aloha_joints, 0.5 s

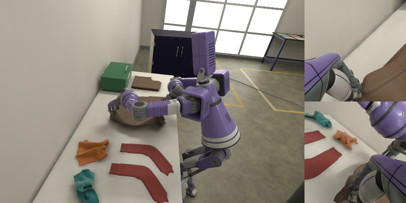R joints 98 -2 -83 127 42 -96 74, 281 185 170, -3 6 -100, 71 71 2, 0, tips 15 35 124, 22 49 125, 2 50 125, -13 47 121. L joints 107 52 -92 90 48 -67 71, 616 306 93, -2 4 -100, -92 -39 1, 0, tips 14 -37 125, 21 -49 125, 6 -48 125, -12 -47 122. Torso joints 417. Base. Camera -266 1133 991, 46 -70 -54, -80 -59 9
[1.869, 0.915, -1.601, 1.568, 0.834, -1.172, 1.235, 0.00, 0.014, -0.037, 0.125, 0.021, -0.049, 0.125, 0.006, -0.048, 0.125, -0.012, -0.047, 0.122, 1.706, -0.039, -1.442, 2.210, 0.725, -1.670, 1.293, 0.00, 0.015, 0.035, 0.124, 0.022, 0.049, 0.125, 0.002, 0.050, 0.125, -0.013, 0.047, 0.121, 0.417, 0.000, 0.000, 0.000]

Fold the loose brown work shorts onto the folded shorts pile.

[1.920, 0.856, -1.591, 1.547, 0.867, -1.260, 1.212, 0.00, 0.020, -0.075, 0.104, 0.018, -0.027, 0.114, 0.005, -0.039, 0.119, -0.012, -0.047, 0.122, 1.770, 0.163, -1.235, 2.294, 0.942, -1.605, 1.165, 0.00, 0.019, 0.073, 0.105, 0.019, 0.026, 0.114, 0.004, 0.040, 0.119, -0.012, 0.047, 0.121, 0.416, 0.000, 0.000, 0.000]
